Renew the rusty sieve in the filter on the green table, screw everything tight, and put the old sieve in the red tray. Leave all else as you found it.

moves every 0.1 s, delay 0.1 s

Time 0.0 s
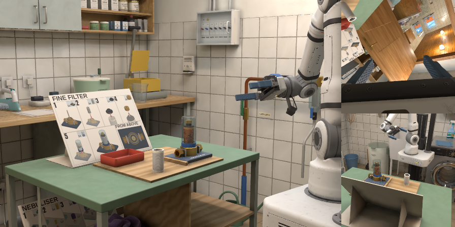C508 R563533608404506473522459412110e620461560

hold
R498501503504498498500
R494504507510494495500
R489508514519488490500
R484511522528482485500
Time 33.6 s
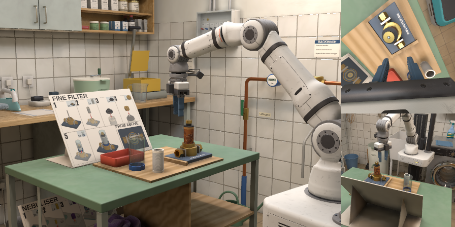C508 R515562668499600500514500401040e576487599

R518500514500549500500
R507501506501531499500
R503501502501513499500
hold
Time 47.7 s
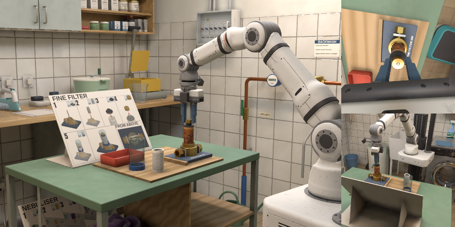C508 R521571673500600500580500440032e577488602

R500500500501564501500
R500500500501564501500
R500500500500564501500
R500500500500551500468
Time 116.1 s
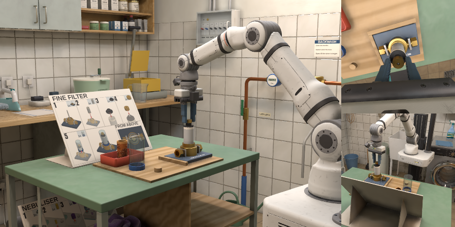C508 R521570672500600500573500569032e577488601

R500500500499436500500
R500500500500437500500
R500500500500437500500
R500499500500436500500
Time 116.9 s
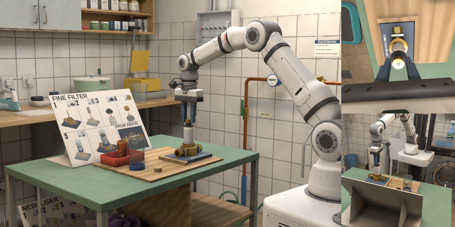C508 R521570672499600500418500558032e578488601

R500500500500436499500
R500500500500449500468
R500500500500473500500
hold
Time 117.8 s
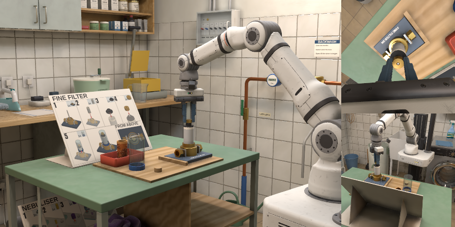C508 R521570672500600500401500483023e577488601

R500500500500556501500
R500500500500563501500
R500500500500563500500
R500500500500563500500
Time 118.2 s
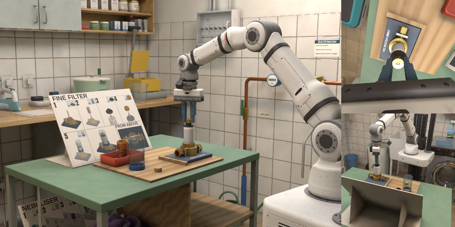C508 R521570673500600500411500546023e578488602

R500500500501564500500
R500500500501564500500
R500500500501564500500
R500500500500563500500
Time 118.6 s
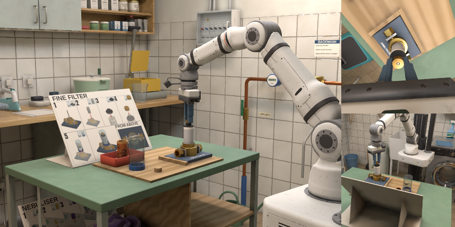C508 R521570673500600500479500598023e577488602

R500500500500563500500
R500500499501564500500
R500500499501564500500
R500500499501564500500
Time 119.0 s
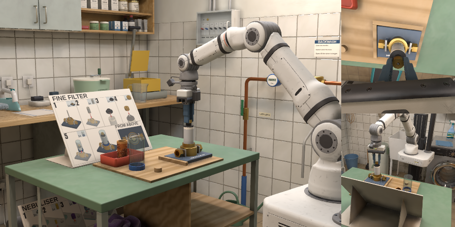C508 R521570673500600500562500579023e577488602

R500500500500564500500
R500500500500564500500
R500500500501563500500
R500500500501563500500
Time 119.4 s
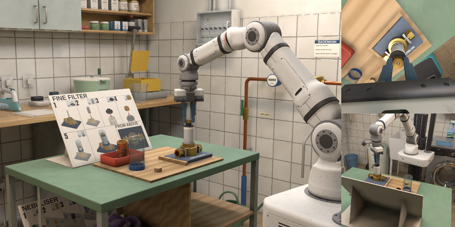C508 R521570673500600499600500502023e577488602

R500500500501564501500
R500500500500564501500
R500500500501564501500
R500500500501564500500
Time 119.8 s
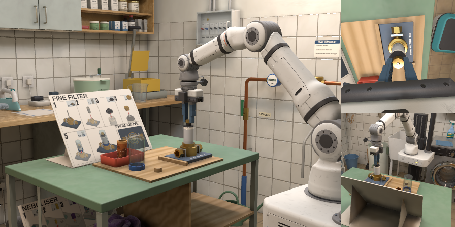C508 R521570673500600500565500424023e577488602

R500500500501564500500
R500499500501563500500
R500499500501550500500
R500499500501527500500
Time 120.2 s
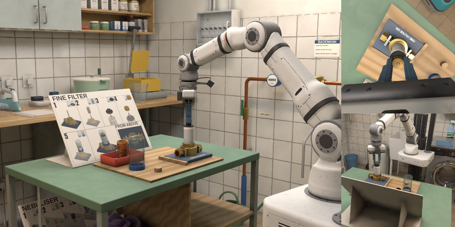C508 R521570673500600499474500404023e577488602

hold
hold
R500499500500500500500
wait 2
R500499499500500500510
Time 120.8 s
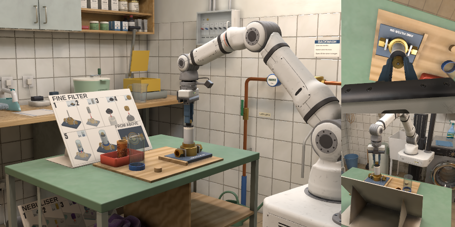C508 R521570673500600500460500408023e577488602

R500499499500500500509
hold
R500500500
R500500501500496500500
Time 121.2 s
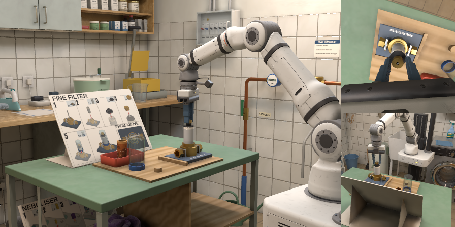C508 R521570672500600500460500408032e577488602

R500500500500475500500
R500500500500453500500
R500500499500440500500
R500500500500437500500
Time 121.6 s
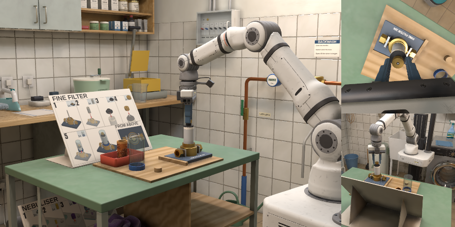C508 R521570672500600500491500400032e577488602

R501500500499436500500
R501500500499436500500
R500500500499436500500
R500499500500436500500
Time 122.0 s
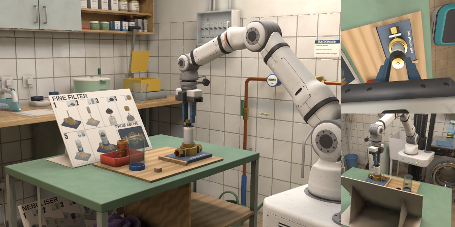C508 R521570673500600500571500429032e578488602

R500499500500437500500
R500500500500437499500
R500500499500436499500
R500500499500436500500
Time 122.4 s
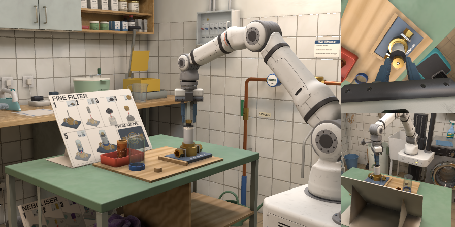C508 R521570673500600500600500509032e577488602

R501499500499437500500
R501500500499437500500
R500500500500436499500
R500500500500436500500
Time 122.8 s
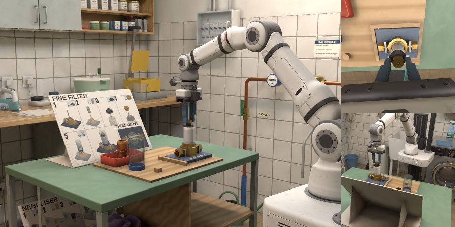C508 R521570672500600499556501583032e578488602

R500499500500436500500
R500500500500437500500
R500500500500437500500
R500500499500436499500
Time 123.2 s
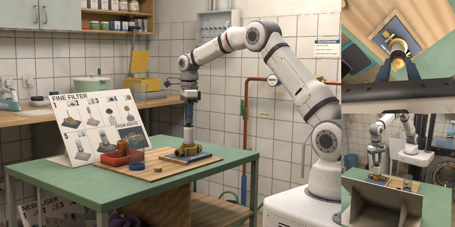C508 R521570673500600500471500596032e578488601

R500500500500436499500
R500500500499436500500
R500499500499437500500
R501500500500441500468
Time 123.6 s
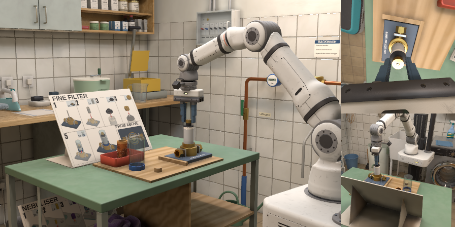C508 R521570672500600500408500539032e577488602

R500500500500461500500
R500499500500483500500
hold
R500499500500504500500
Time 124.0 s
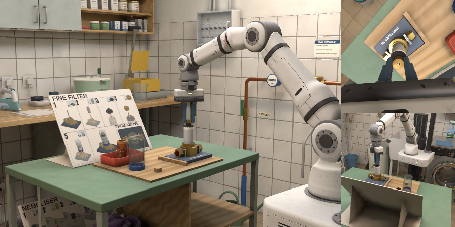C508 R521571672500600500401500483024e577488602

R500499500500525500500
R500499500501548500500
R500499500501561500500
R500499500501563500500
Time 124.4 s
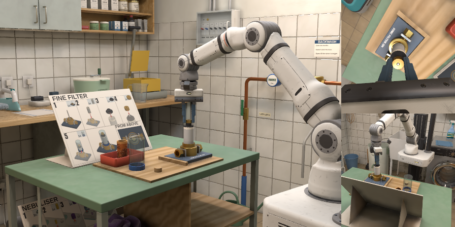C508 R521571672500600499401500514023e577488602

R500499500500563500500
R500499500501564500500
R500499500501564500500
R500499500501564500500
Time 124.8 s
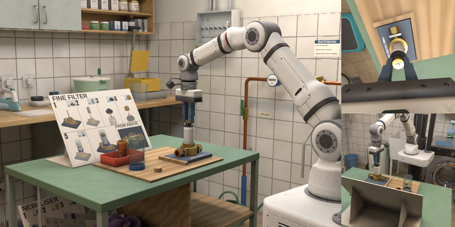C508 R521571672500600500448500585023e577488602

R500499500500564501500
R500499500500564501500
R500499499501563501500
R500499499501563500500
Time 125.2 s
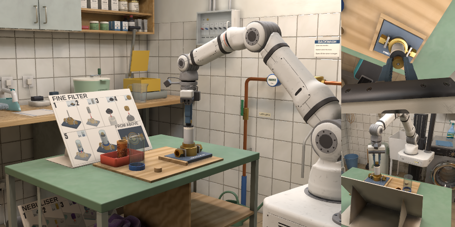C508 R521571673500600500533501594023e577488602

R500499499501564500500
R500499499500564500500
R500499499500564500500
R500499499500563500500
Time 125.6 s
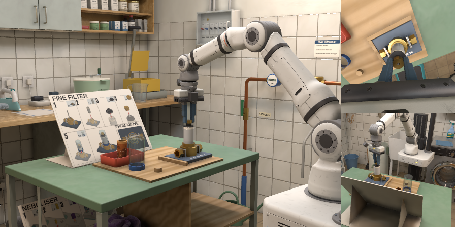C508 R521571673500600500594500535023e577488602

R500499499501563500500
R500499499501564500500
R500499499501564500500
R500499499500564501500
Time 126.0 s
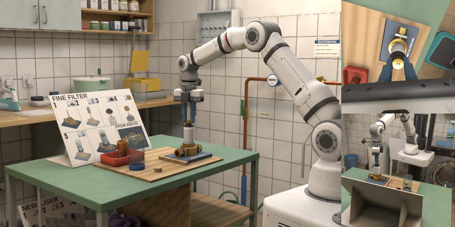C508 R521571673500600500587500450023e577488602

R499499499500563501500
R499499499501563501500
R499499499501564500500
R499499499501560500500
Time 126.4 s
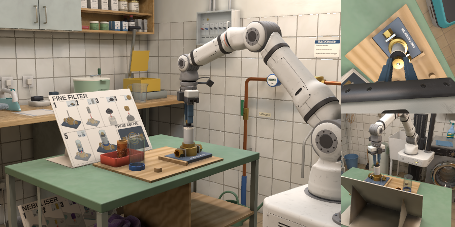C508 R521571673500600500517500401023e577488602

R499499500501539500500
R499499500500516501500
hold
hold
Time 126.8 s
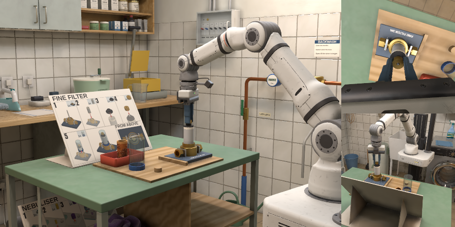C508 R521571672500600499461499408023e577488602

R499499500501500500510
R499499500501500500509
hold
hold
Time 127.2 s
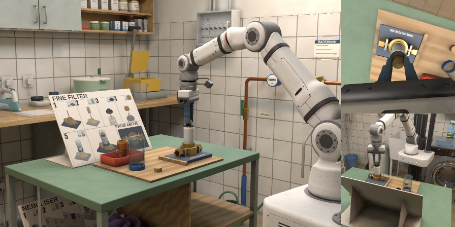C508 R521571672500600500460500408029e577488602

R501500500500495500500
R501500500500475500500
R501500500499453500500
R500500500499440500500
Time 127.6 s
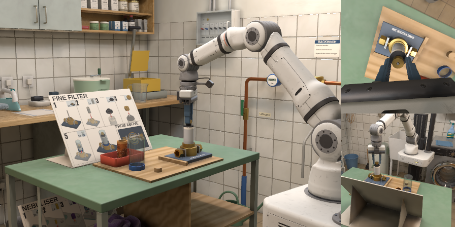C508 R521571672500600500481500402032e577488602

R500500500500437500500
R500500500500436500500
R500499499500436500500
R500500500499436500500
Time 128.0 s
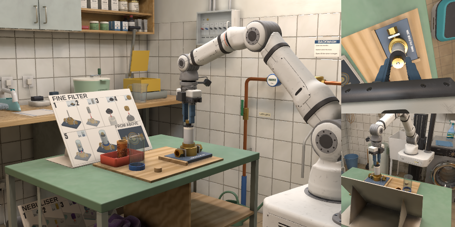C508 R521570672500600500563500422032e577488601

R500500500499437499500
R500500500500437499500
R500500499500436500500
R501499499499436500500
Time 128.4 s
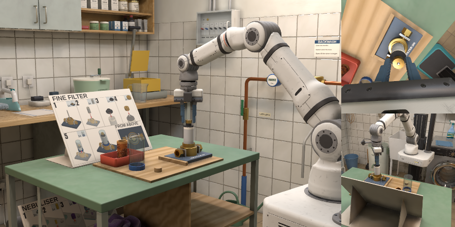C508 R521571672500600500600500498032e577488602

R501499500499436500500
R500500501500437500500
R500500500500437500500
R500500500500436499500
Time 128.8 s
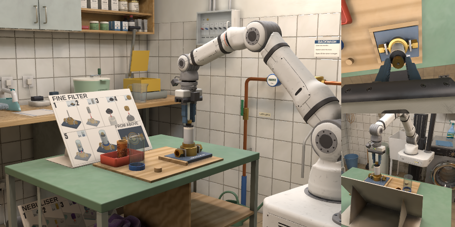C508 R521571673499600500565500576032e578488602

R500500500500436499500
R500500500500436500500
R500499499499437500500
R500499500499437500500
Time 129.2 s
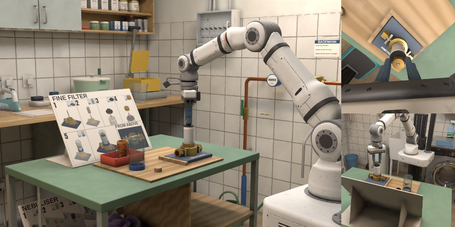C508 R521571672500600500482500598032e577488602

R500500500500436500500
R500500500500436500500
R501499499500436500500
R500500500500437500500
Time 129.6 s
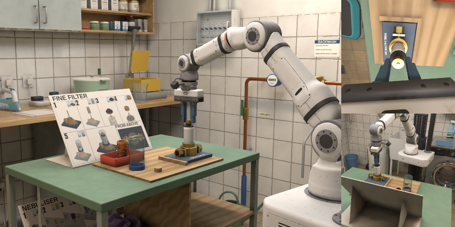C508 R521570672500600500413500549032e577488602

R500500500500441500468
R500500500500461500500
R500500500500483500500
hold
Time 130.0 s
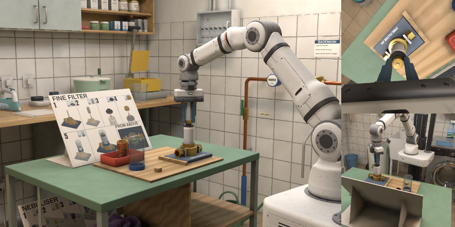C508 R521571672500600500401500484025e577488602

hold
hold
R500500500500504500500
R500500500500525500500
R500500500500547500500
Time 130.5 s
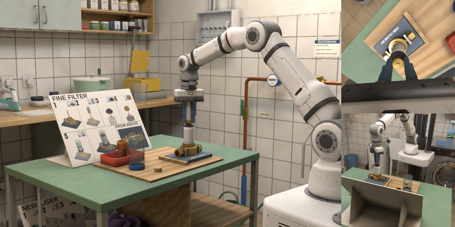C508 R521571672500600500401500484024e577488602

R500500500500561500500
R500500500501563500500
R500500500501564500500
R500500500501564500500
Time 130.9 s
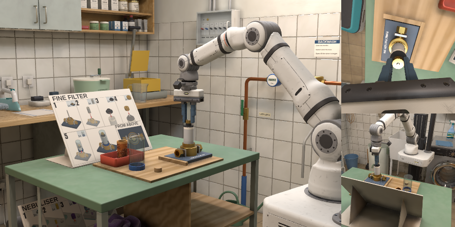C508 R521571672500600500416500555024e577488602

R500500500500564500500
R500500500500563500500
R500500500501563501500
R500500500501564500500
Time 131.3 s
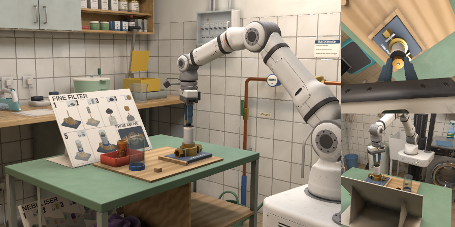C508 R521571672500600499489501599024e577488602

R500500499501564500500
R500500499501564500500
R500500499501563500500
R500500499500563500500
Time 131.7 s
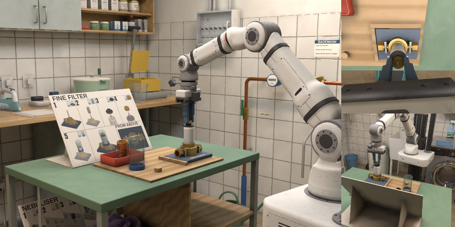C508 R521571673500600500570500571024e577488602

R500500499500564500500
R500500499501564500500
R500500499501564500500
R500500499501563500500
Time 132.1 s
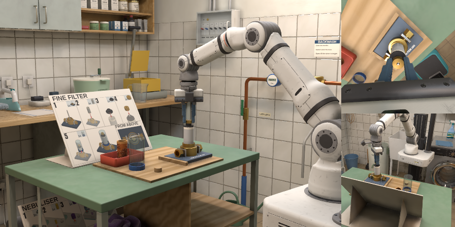C508 R521571673500600500600500491024e577488602

R500500499500564501500
R500500499500564501500
R500500499500564501500
R500500499501564500500
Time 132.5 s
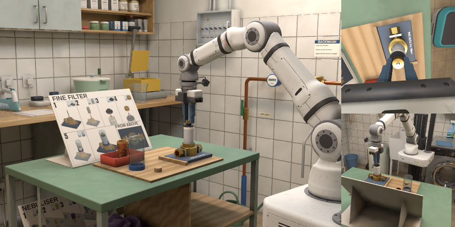C508 R521571673500600500557500418024e577488602

R500500500501564500500
R500500500500560500500
R500499500500540500500
R500499499500518500500
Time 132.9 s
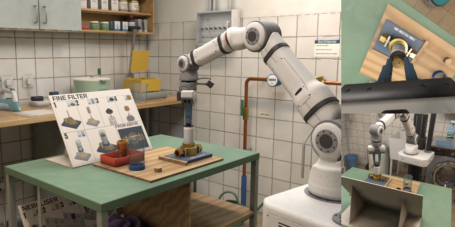C508 R521571673500600500475500403024e577488602

hold
hold
R500499499500513500500
R500499499500525500500
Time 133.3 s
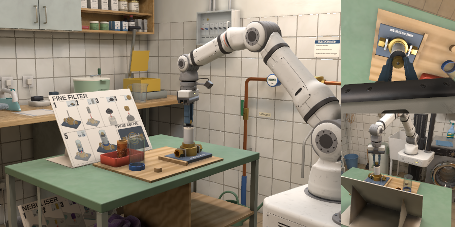C508 R521571673500600500460500408024e577488602

R500499499500521500500
R500499499500509500500
hold
hold
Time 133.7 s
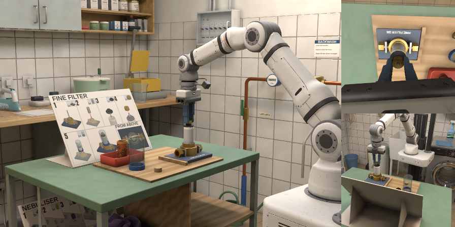C508 R521571673500600500440500420023e577488602

R500500499500501500517
hold
hold
hold
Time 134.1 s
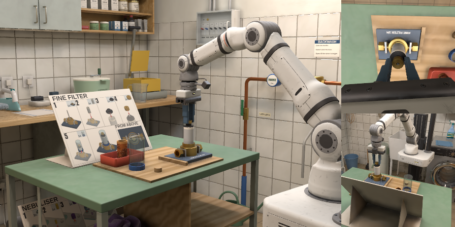C508 R521571672500600500440500420032e577488602

hold
hold
R500493500
R499487500500496500538
R496486497500479500500
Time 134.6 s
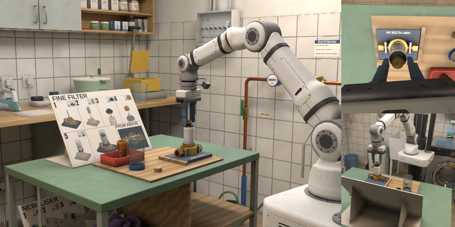C508 R521570672500600499439500421040e577488602

R490492492500459500500
R481496484500446500500
R472498478500442500500
R465500472500440500500
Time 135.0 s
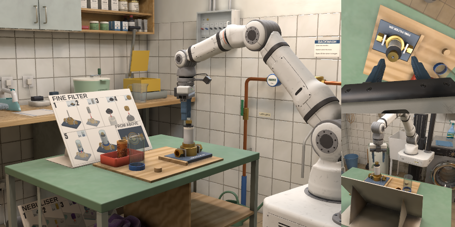C508 R517566669500600500482500402061e576487600

R461502470499439500500
R460502469499439500500
R459503469500439500500
R459504468500439500500
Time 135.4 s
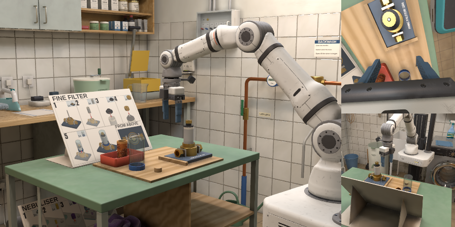C508 R502567658500600500561500421078e569489595

R460504468500440500500
R460505469499440500500
R461505470499440500500
R464506472500440500500
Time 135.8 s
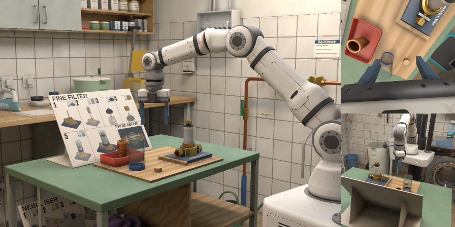C508 R486568645500600500600500493078e561493591

R469506476500442500500
R479506483500444500500
R487506490500449500500
R495503496500467500500
